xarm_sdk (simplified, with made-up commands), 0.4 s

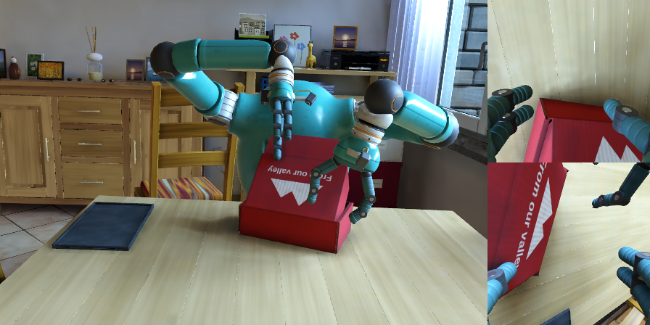R 532 -9 217, 54 7 -84, 83 13 54, 106, tips 0 -64 145, 12 59 147, -12 59 147. L 647 115 121, 6 -33 -94, -2 -94 33, 74, tips 0 46 145, 12 -45 146, -12 -45 146. Base. Camera 1553 61 422, -96 -14 -24, -15 99 3
right.set_servo_cartesian([531.8, -8.9, 217.2, 147.1, 0.7, 98.2])
right.set_gripper_position(715)
right.move_thumb(0.0, -63.8, 144.9)
right.move_index(11.5, 59.3, 146.7)
right.move_middle(-11.5, 59.4, 147.0)
left.set_servo_cartesian([646.6, 115.1, 121.0, 160.7, -3.9, 0.0])
left.set_gripper_position(499)
left.move_thumb(0.0, 46.0, 145.4)
left.move_index(11.5, -45.3, 146.2)
left.move_middle(-11.5, -45.0, 146.4)
base.move(0.0, 0.0, 0.0)

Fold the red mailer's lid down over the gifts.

right.set_servo_cartesian([524.0, -9.3, 178.7, 158.0, 0.1, 98.2])
right.set_gripper_position(707)
right.move_thumb(0.0, -61.8, 144.9)
right.move_index(11.5, 59.6, 146.7)
right.move_middle(-11.5, 59.8, 146.9)
left.set_servo_cartesian([639.5, 79.4, 119.1, 160.6, -4.0, 0.0])
left.move_thumb(0.0, 46.2, 145.0)
left.move_index(11.5, -45.2, 146.3)
left.move_middle(-11.5, -45.2, 146.2)
base.move(-0.1, -0.1, 0.0)
